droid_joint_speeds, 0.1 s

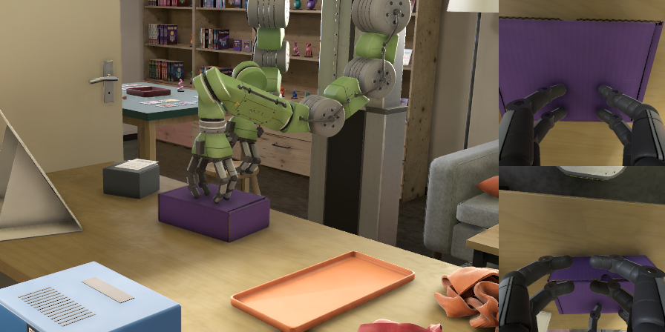R joints -35 -30 48 101 124 133 66, 380 -25 855, 26 4 -97, -13 99 0, 20, tips 19 -18 131, 18 18 131, -18 18 130, -18 -18 130. L joints -17 8 38 66 121 147 55, 526 61 848, 0 0 -100, -13 99 0, 43, tips 19 30 147, 18 -30 147, -18 -30 147, -18 30 146. Torso joints 691. Base. Camera 1509 1186 1283, -68 -69 -24, -72 70 2

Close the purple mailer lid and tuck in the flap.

[0.01, 0.01, 0.00, -0.01, 0.01, 0.00, -0.01, 0.84, 0.000, 0.000, 0.000, 0.000, 0.000, 0.000, 0.000, 0.000, 0.000, 0.000, 0.000, 0.000, -0.01, 0.03, -0.08, 0.01, 0.06, -0.08, 0.07, 0.65, 0.000, 0.000, 0.000, 0.000, -0.009, 0.012, 0.000, 0.000, 0.000, 0.000, 0.000, 0.000, 0.000, 0.000, 0.000, 0.00]
